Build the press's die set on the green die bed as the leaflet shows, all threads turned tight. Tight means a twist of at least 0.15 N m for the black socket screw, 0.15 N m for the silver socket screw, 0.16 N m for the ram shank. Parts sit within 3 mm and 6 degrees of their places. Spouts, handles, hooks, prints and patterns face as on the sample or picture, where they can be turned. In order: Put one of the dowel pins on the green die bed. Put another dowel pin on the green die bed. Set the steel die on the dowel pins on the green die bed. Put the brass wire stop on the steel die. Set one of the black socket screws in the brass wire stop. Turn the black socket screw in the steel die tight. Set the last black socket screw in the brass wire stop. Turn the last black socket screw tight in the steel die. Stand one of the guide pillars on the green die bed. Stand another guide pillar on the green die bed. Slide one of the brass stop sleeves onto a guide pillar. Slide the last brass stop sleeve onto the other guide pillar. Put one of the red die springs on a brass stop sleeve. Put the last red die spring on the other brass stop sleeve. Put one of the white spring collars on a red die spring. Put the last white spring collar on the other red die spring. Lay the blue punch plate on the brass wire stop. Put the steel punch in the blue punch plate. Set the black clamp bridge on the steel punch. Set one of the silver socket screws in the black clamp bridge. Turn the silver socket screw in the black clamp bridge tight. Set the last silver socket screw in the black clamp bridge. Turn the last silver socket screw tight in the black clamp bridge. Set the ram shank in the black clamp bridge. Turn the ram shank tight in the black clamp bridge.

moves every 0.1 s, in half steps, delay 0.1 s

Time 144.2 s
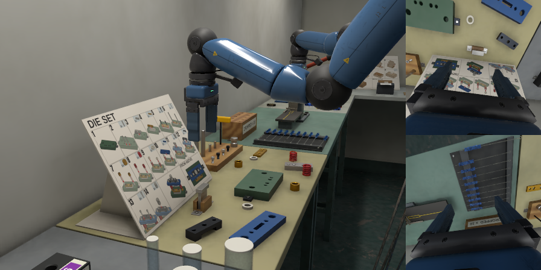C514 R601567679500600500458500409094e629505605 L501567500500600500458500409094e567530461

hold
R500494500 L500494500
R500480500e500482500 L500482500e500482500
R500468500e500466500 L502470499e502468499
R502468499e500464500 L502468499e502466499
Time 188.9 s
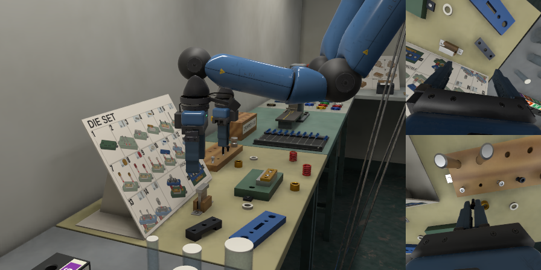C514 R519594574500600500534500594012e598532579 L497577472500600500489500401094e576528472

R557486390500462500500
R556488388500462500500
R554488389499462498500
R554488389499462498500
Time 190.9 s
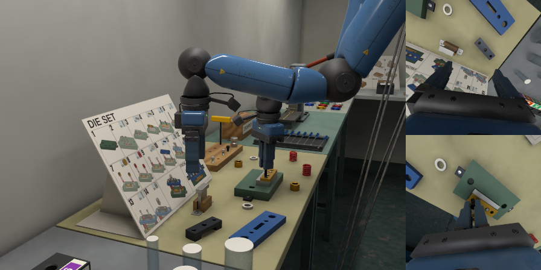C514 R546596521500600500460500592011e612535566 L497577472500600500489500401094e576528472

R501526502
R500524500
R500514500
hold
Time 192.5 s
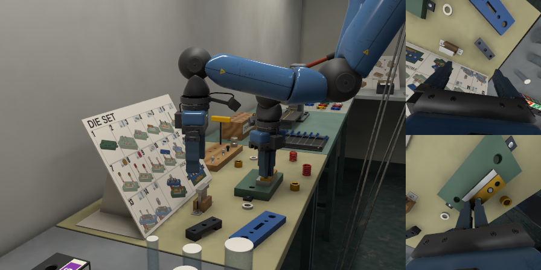C514 R546601521500600500589500546011e611535566 L497577472500600500489500401094e576528472

R500502500500612500500
R500502500500612500500
R500502500500610500500
R501502502500610500500
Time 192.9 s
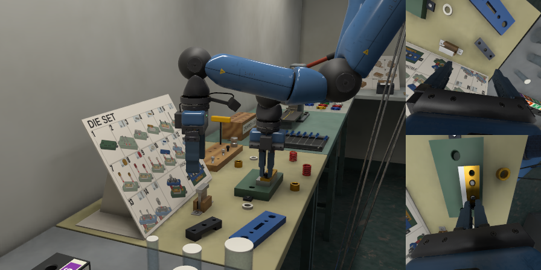C514 R546601521500600500593500464011e611535566 L497577472500600500489500401094e576528472

R501502502500610500500
R501502502500610500500
R500502500500612500500
R500502500500612500500
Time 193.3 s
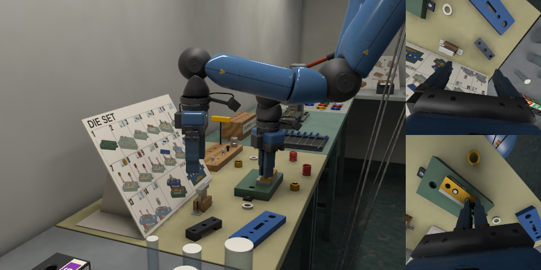C514 R546601521500600500535500406011e611535566 L497577472500600500489500401094e576528472

R500502500500610500500
R500502500500610500500
R500502500500610500500
R500502500500612500500
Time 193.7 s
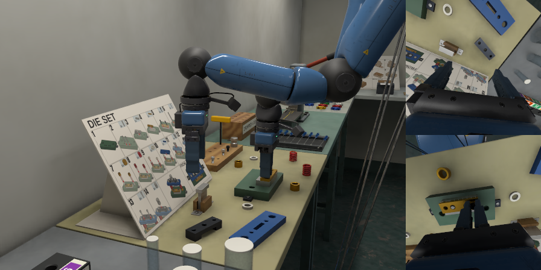C514 R546601521500600500454500411011e611535566 L497577472500600500489500401094e576528472

R500502500500612500500
R500502500500610500500
R500502500500610500500
R500502500500612500500
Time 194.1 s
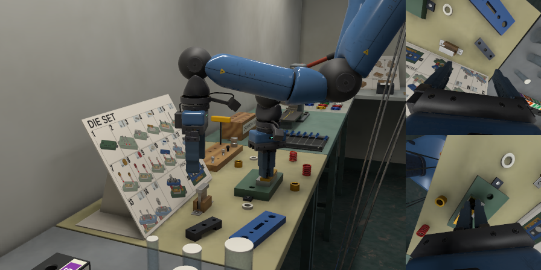C514 R546601521500600500403500475011e611535566 L497577472500600500489500401094e576528472

R500502500500612500500
R500502500500610500500
R500502500500602500500
R500502500500564500500
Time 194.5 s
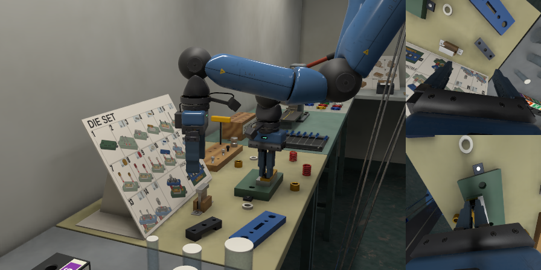C514 R546602521500600500417500555011e611535566 L497577472500600500489500401094e576528472

R500502500500524500500
hold
hold
R500502500500486500510
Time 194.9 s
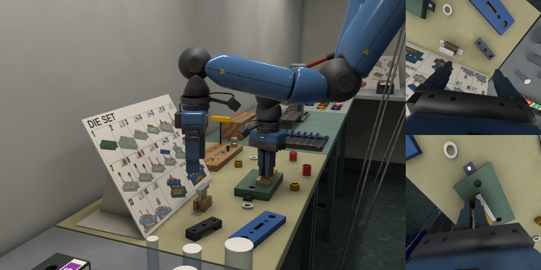C514 R546602521500600500429500570011e611535566 L497577472500600500489500401094e576528472

R500502500500468500507
R500502500500434500500
R500500500500400500500
R500498500500388500500
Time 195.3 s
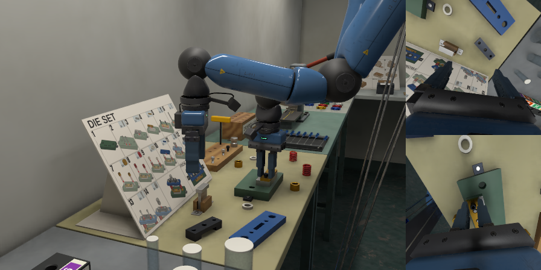C514 R546602521500600500408500538021e611535566 L497577472500600500489500401094e576528472

R500498500500386500500
R500500500500384500500
R500500500500384500500
R500500500500384500500
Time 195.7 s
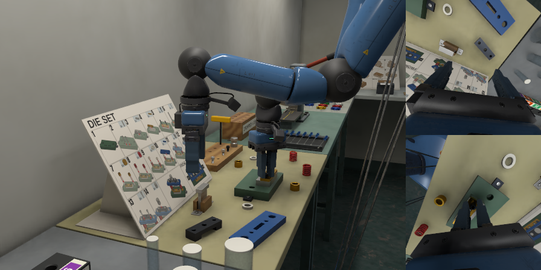C514 R546602521500600500412500453018e611535566 L497577472500600500489500401094e576528472

R500498500500384500500
R500498500500384500500
R500500500500386500500
R503500501500386500500
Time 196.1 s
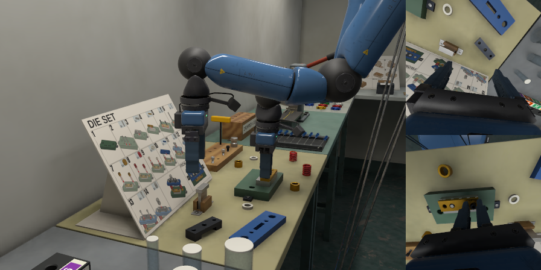C514 R546602521500600500481500402018e611535566 L497577472500600500489500401094e576528472

R503500501500386500500
R500500500500384500500
R500500500500384500500
R500498500500384500500
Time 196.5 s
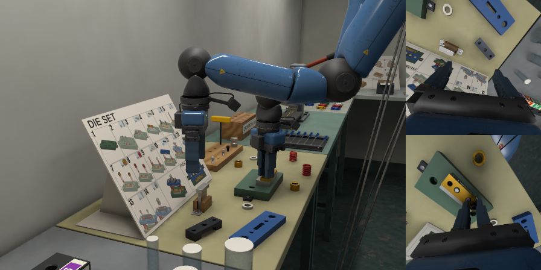C514 R546602521500600500564500423018e612535566 L497577472500600500489500401094e576528472

R500498500500384500500
R500500500500386500500
R500500500500386500500
R500498500500384500500
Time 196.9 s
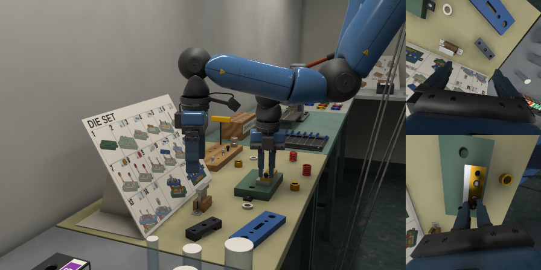C514 R546602521500600500600500501018e611535566 L497577472500600500489500401094e576528472

R500498500501384502500
R500500500501386502500
R501500502500384500500
R500500500500384500500
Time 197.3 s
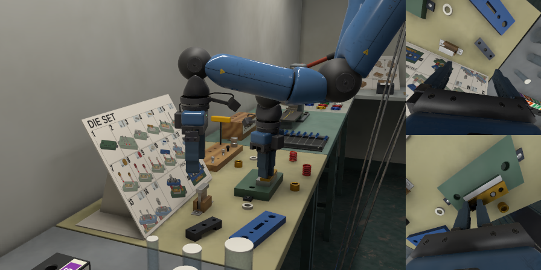C514 R546602521500600500562500578018e611535566 L497577472500600500489500401094e576528472

R502500499500396500482
hold
R500498500500508500500
R500498500500564500500
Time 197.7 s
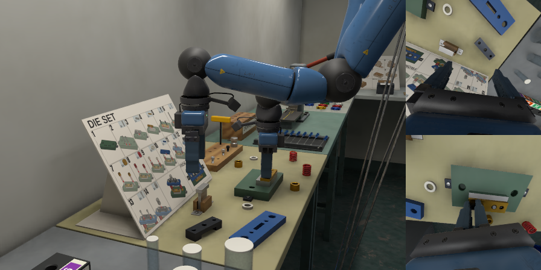C514 R546602521500600500512500599012e611535566 L497577472500600500489500401094e576528472

R500498500500600500500
R500498500500612500500
R500498500500614500500
R500498500500616500500
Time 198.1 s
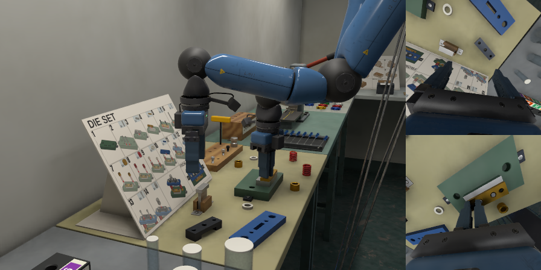C514 R546602521500600500576500565011e611535566 L497577472500600500489500401094e576528472

R500498500500616500500
R500498500500616500500
R500498500500616500500
R500498500500616500500
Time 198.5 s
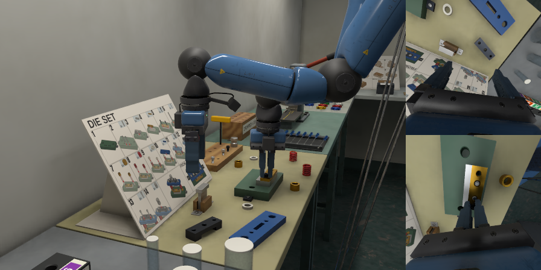C514 R546602521500600500598500482011e611535566 L497577472500600500489500401094e576528472

R500498500500616500500
R500498500500616500500
R500498500500614500500
R500498500500614500500
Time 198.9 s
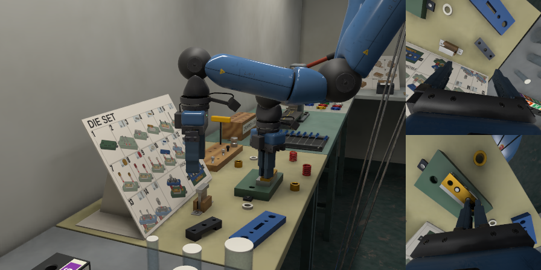C514 R546602521500600500548500412011e611535566 L497577472500600500489500401094e576528472

R500498500500616500500
R500498500500616500500
R500498500500614500500
R500498500500614500500
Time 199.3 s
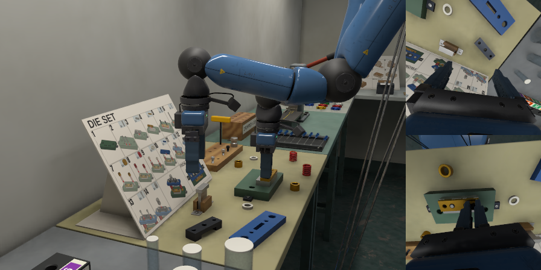C514 R546602521500600500462500407011e611535566 L497577472500600500489500401094e576528472

R500498500500616500500
R500498500500616500500
R500498500500616500500
R500498500500616500500
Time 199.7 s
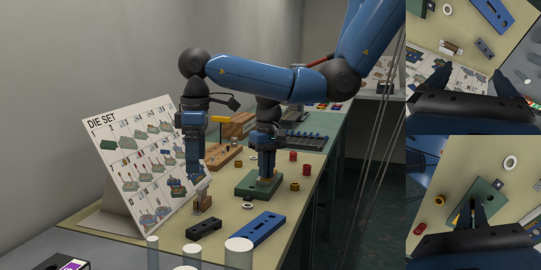C514 R546602521500600500404500471011e611535566 L497577472500600500489500401094e576528472

R500496500500616500500
R500496500500614500500
R500496500500606500500
R500496500500566500500
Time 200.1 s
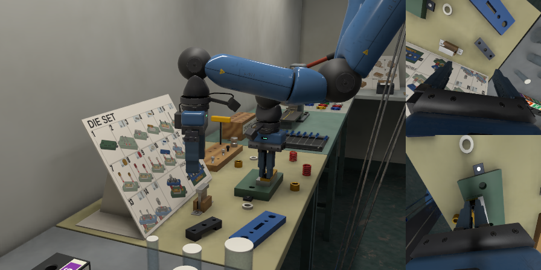C514 R546602521500600500416500555011e611535566 L497577472500600500489500401094e576528472

R500496500500524500500
hold
hold
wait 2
R500494500
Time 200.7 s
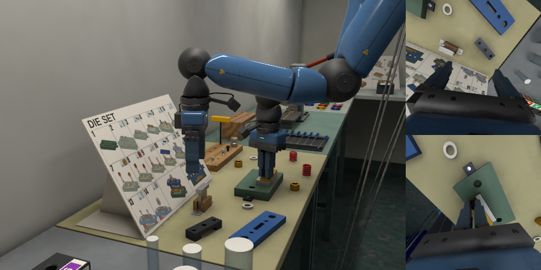C514 R546602521500600500429500570011e611535566 L497577472500600500489500401094e576528472

hold
R500492500
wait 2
R500492500500486500510
R500492500500466500507
R500492500500434500500
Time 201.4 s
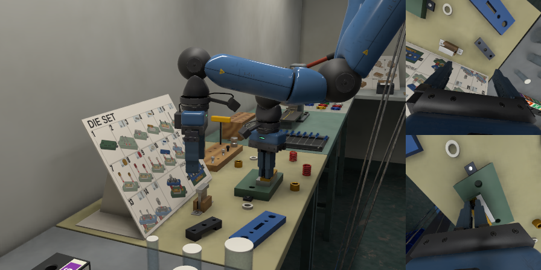C514 R546602521500600500423500564011e611535566 L497577472500600500489500401094e576528472

R500492500500402500500
R500492500500388500500
R504500502500384500500
R504502502500384500500
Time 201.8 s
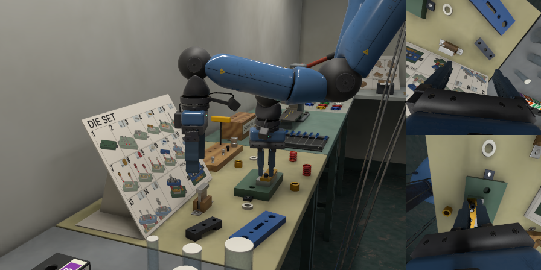C514 R546601521500600500400500496018e611535566 L497577472500600500489500401094e576528472

R501502502500386500500
R501502502502386499500
R503500501502384499500
R502500499500384500500
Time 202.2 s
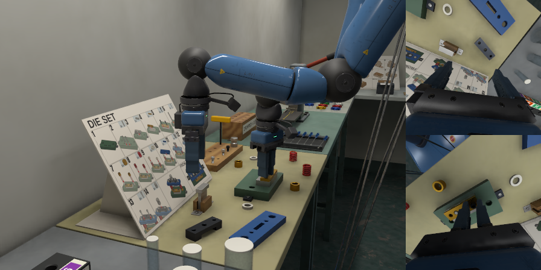C514 R546601521500600500440500420018e611535566 L497577472500600500489500401094e576528472

R500500500500384500500
R500500500500384500500
R500498500500386500500
R500500500500386500500
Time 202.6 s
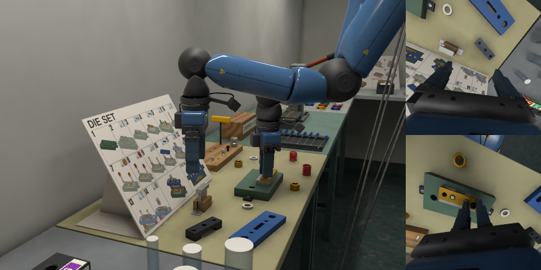C514 R546601521500600500525500403018e611535566 L497577472500600500489500401094e576528472

R500500500500384500500
R500500500500384500500
R501498502500386500500
R501498502500386500500
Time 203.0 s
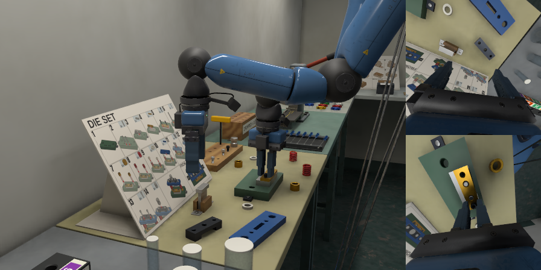C514 R546601521500600500591500458018e611535566 L497577472500600500489500401094e576528472

R502500499500384500500
R500500500501384502500
R500500500501384502500
R500500500500384500500
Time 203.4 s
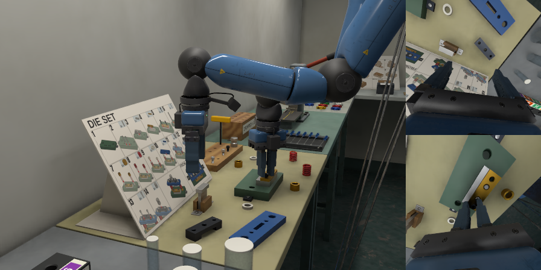C514 R546601521500600500590500544018e612535566 L497577472500600500489500401094e576528472

R500498500500386500500
R500498500500386500500
R502500499500394500482
R502500499500446500500
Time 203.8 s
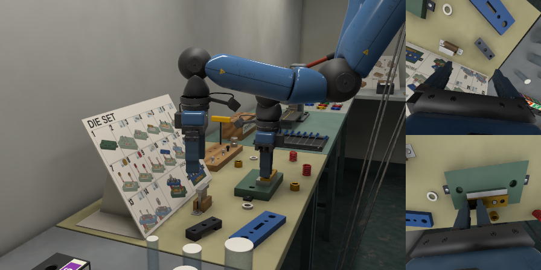C514 R546601521500600500524500597018e611535566 L497577472500600500489500401094e576528472

R500500500500508500500
R500500500500564500500
R500498500500600500500
R500498500500612500500
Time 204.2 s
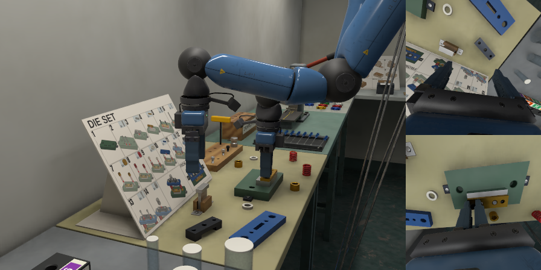C514 R546601521500600500542500591012e611535566 L497577472500600500489500401094e576528472

R500498500500614500500
R500498500500616500500
R500498500500616500500
R500498500500614500500
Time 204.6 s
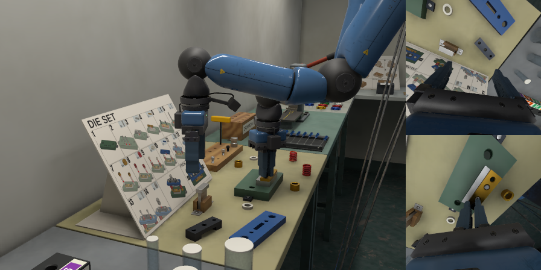C514 R546601521500600500597500526012e612535566 L497577472500600500489500401094e576528472

R500498500500614500500
R500498500500616500500
R500498500500616500500
R500498500500616500500
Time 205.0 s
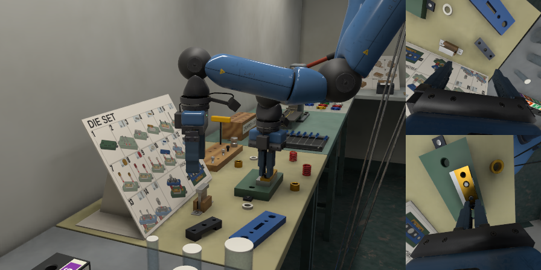C514 R546601521500600500581500441012e612535566 L497577472500600500489500401094e576528472

R500498500500616500500
R500498500500614500500
R500498500500616500500
R500498500500616500500
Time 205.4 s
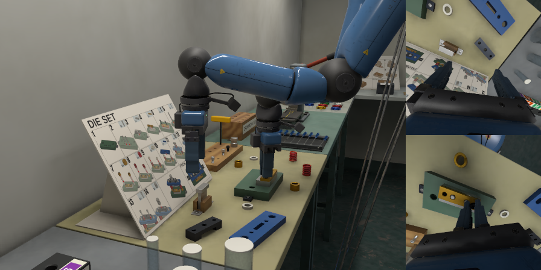C514 R546601521500600500506500400012e611535566 L497577472500600500489500401094e576528472

R500498500500614500500
R500498500500614500500
R500498500500616500500
R500498500500616500500
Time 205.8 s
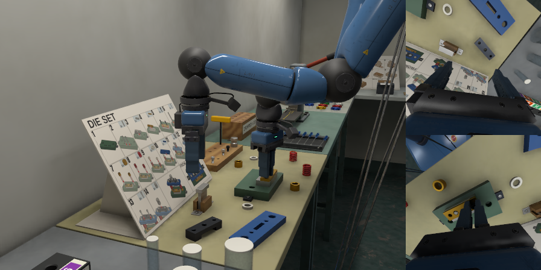C514 R546601521500600500426500432012e611535566 L497577472500600500489500401094e576528472

R500498500500616500500
R500496500500616500500
R500496500500614500500
R500496500500614500500
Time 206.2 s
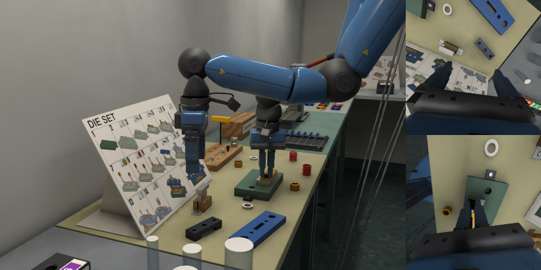C514 R546601521500600500401500515012e611535566 L497577472500600500489500401094e576528472

R500496500500608500500
R500496500500568500500
hold
hold
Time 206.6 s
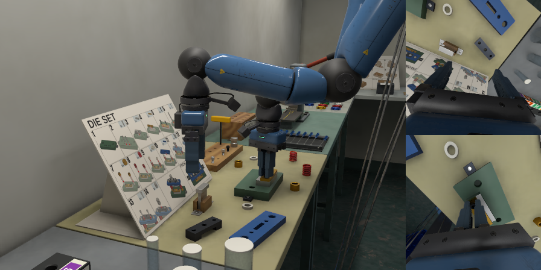C514 R546601521500600500429500570012e611535566 L497577472500600500489500401094e576528472

hold
R500496500500486500510
R500496500500468500506
R500496500500434500500
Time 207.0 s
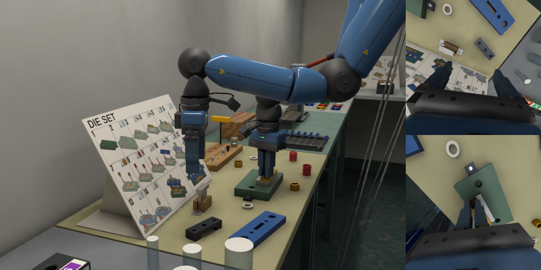C514 R546601521500600500423500564012e611535566 L497577472500600500489500401094e576528472

R501498502500402500500
R501502502500388500500
R501500502500384500500
R503500501500384500500
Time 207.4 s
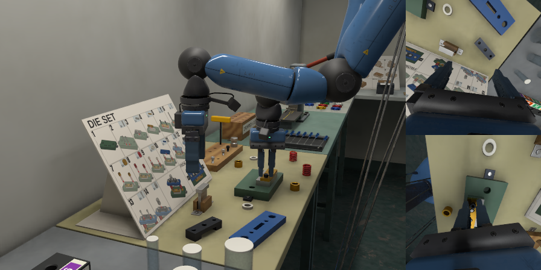C514 R546601521500600500400500495018e611535566 L497577472500600500489500401094e576528472

R502500499500386500500
R500500500500384500500
R500500500500384500500
R500500500500386500500
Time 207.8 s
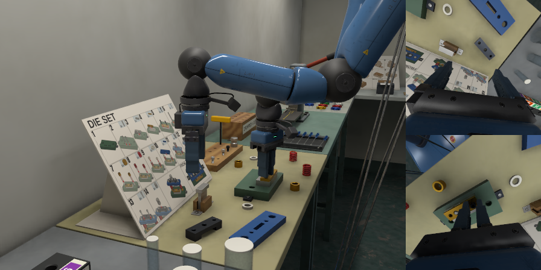C514 R546601521500600500441500419018e611535566 L497577472500600500489500401094e576528472

R500500500500386500500
R501498502500384500500
R501498502500384500500
R502500499500386500500
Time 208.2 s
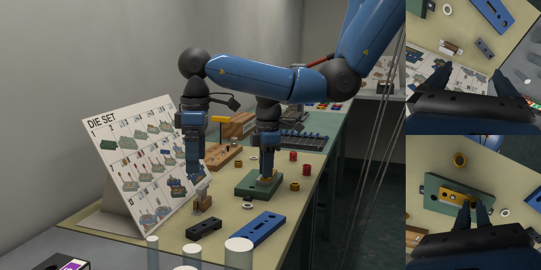C514 R546601521500600500525500403018e611535566 L497577472500600500489500401094e576528472

R502500499501386502500
R500500500501384502500
R500500500500384500500
R500500500500384500500
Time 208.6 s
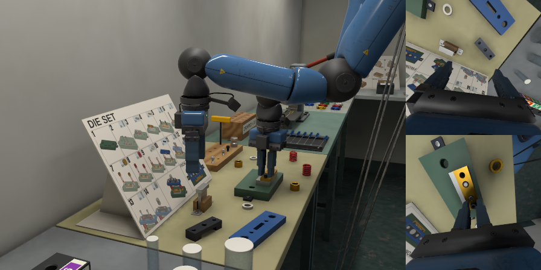C514 R546601521500600500591500458018e612535566 L497577472500600500489500401094e576528472

R500498500500384500500
R500498500502384499500
R500500500500386500500
R500500500500386500500
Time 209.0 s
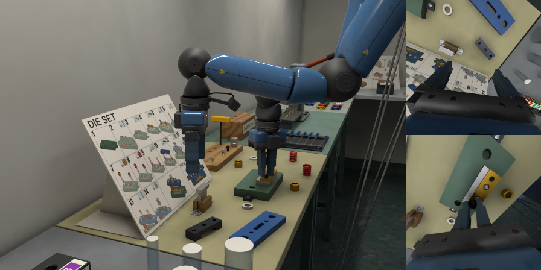C514 R546601521500600500590500544018e611535566 L497577472500600500489500401094e576528472

R500498500500384500500
R500498500500384500500
R500500500500396500482
hold
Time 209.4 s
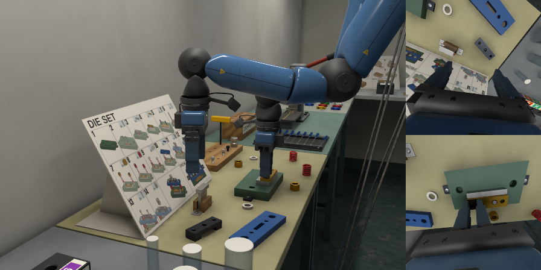C514 R546601521500600500524500597018e611535566 L497577472500600500489500401094e576528472

R500500500500508500500
R500498500498564501500
R500498500498600501500
R500498500500612500500
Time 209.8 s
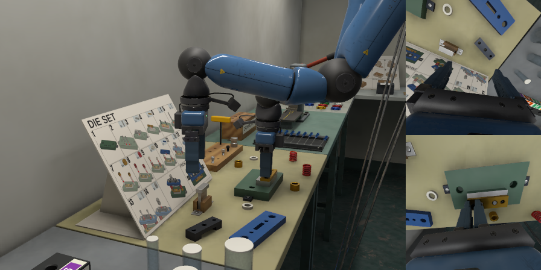C514 R546601521500600500542500591011e611535566 L497577472500600500489500401094e576528472

R500498500500614500500
R500498500500616500500
R500498500500616500500
R500498500500616500500
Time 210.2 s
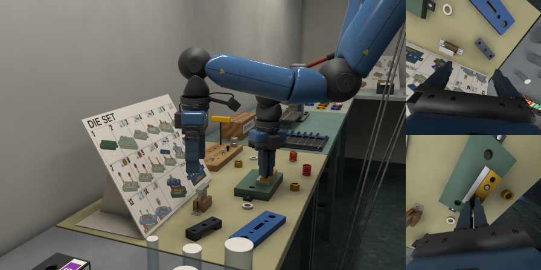C514 R546601521500600500597500526010e612535566 L497577472500600500489500401094e576528472

R500498500500614500500
R500498500500614500500
R500498500500616500500
R500498500500616500500
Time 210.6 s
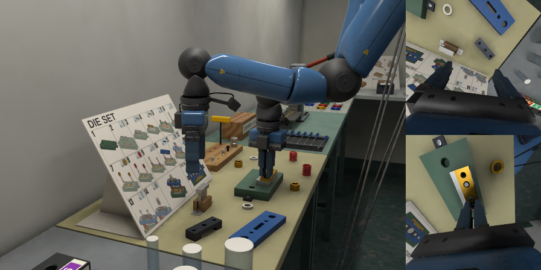C514 R546601521500600500581500442010e612535566 L497577472500600500489500401094e576528472

R500498500500616500500
R500498500500616500500
R500498500500614500500
R498498501500614500500
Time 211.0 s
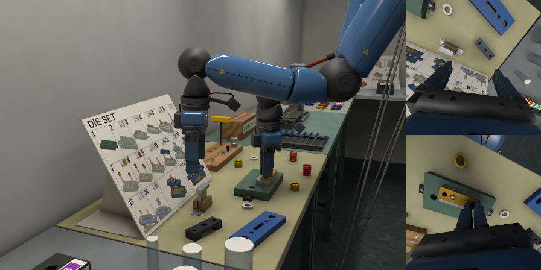C514 R546601521500600500506500400010e612535566 L497577472500600500489500401094e576528472

R498498501500616500500
R498498501500616500500
R498498501500616500500
R498498501500616500500
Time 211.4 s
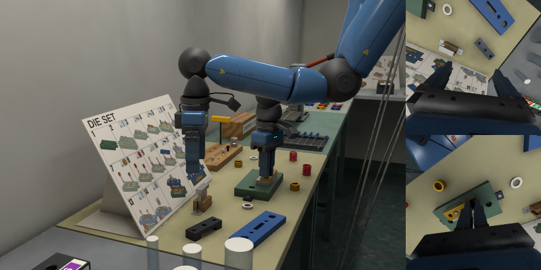C514 R546601521500600500426500433010e611535566 L497577472500600500489500401094e576528472

R498498501500614500500
R499498503501614502500
R499498503501616502500
R501498502500616500500
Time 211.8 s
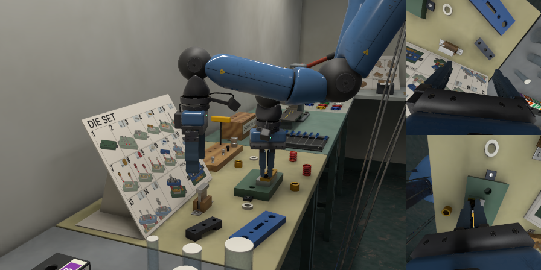C514 R546601521500600500401500515010e611535566 L497577472500600500489500401094e576528472

R501496502500608500500
R501496502500566500500
R501496502500522500500
hold
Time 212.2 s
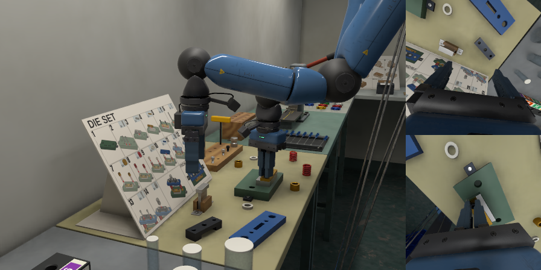C514 R546601521500600500428500570010e612535566 L497577472500600500489500401094e576528472

hold
R501496502500486500510
R501496502500466500508
R501496502500432500500
